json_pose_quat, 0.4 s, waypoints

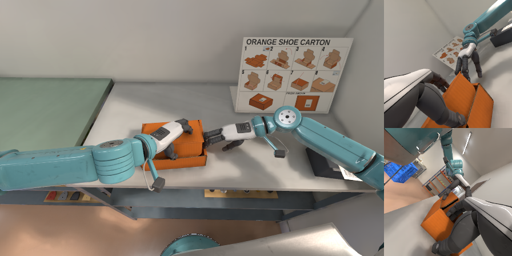R 414 -140 869, 13 47 -87, 7 88 48, 69, tips 15 5 125, 21 89 125, 4 89 125. L 419 -26 912, 24 -31 -92, -68 63 -38, 71, tips 18 -4 125, 20 -91 125, 4 -89 126. Base. Head -10 52. Camera 150 -13 1331, 61 -11 -79, -17 -99 0
{"right": {"position": [0.414, -0.140, 0.869], "rotation": [0.058, 0.049, 0.967, 0.244], "gripper": 0.069, "thumb": [0.015, 0.005, 0.125], "index": [0.021, 0.089, 0.125], "middle": [0.004, 0.089, 0.125]}, "left": {"position": [0.419, -0.026, 0.912], "rotation": [0.050, -0.386, 0.901, -0.191], "gripper": 0.071, "thumb": [0.018, -0.004, 0.125], "index": [0.020, -0.091, 0.125], "middle": [0.004, -0.089, 0.126]}, "base": [0.000, 0.000, 0.000], "head": [-0.173, 0.908]}

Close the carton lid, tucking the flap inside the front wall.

{"right": {"position": [0.412, -0.142, 0.855], "rotation": [0.051, 0.048, 0.970, 0.231], "gripper": 0.053, "index": [0.021, 0.081, 0.126], "middle": [0.005, 0.077, 0.124]}, "left": {"position": [0.422, -0.024, 0.906], "rotation": [0.050, -0.384, 0.904, -0.183], "gripper": 0.056, "thumb": [0.015, -0.010, 0.125], "index": [0.021, -0.084, 0.126], "middle": [0.004, -0.086, 0.126]}, "base": [0.000, 0.001, 0.000], "head": [-0.171, 0.908]}
